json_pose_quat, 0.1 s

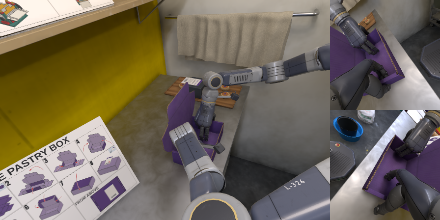R 479 -107 31, 0 -28 -96, 5 96 -28, 90, tips 15 -5 125, 24 100 125, 7 100 125, -10 40 66, -22 39 60. L 465 93 31, -1 17 -99, -13 98 17, 8, tips 14 -31 123, 22 -53 121, 6 -54 121, -10 -45 57, -21 -41 51. Base. Camera 294 494 640, 45 -65 -61, -86 -49 -12
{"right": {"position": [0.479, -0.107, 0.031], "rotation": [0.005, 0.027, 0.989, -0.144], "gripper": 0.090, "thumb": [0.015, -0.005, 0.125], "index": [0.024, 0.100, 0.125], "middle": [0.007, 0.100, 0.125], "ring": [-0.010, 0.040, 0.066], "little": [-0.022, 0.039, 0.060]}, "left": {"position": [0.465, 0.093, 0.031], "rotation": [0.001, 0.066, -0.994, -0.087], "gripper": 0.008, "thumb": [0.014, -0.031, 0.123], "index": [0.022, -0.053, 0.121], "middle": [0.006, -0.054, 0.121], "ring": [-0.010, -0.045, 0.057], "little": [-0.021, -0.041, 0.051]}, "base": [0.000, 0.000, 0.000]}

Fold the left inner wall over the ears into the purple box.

{"right": {"position": [0.477, -0.110, 0.015], "rotation": [-0.006, 0.025, 0.984, -0.174], "gripper": 0.096, "thumb": [0.015, -0.005, 0.124], "index": [0.024, 0.101, 0.125], "middle": [0.006, 0.115, 0.125], "ring": [-0.010, 0.040, 0.065], "little": [-0.022, 0.039, 0.059]}, "left": {"position": [0.465, 0.096, 0.020], "rotation": [0.005, 0.075, -0.995, -0.063], "gripper": 0.000, "thumb": [0.017, -0.048, 0.118], "index": [0.022, -0.056, 0.123], "middle": [0.006, -0.056, 0.122], "ring": [-0.010, -0.043, 0.056], "little": [-0.022, -0.041, 0.052]}}
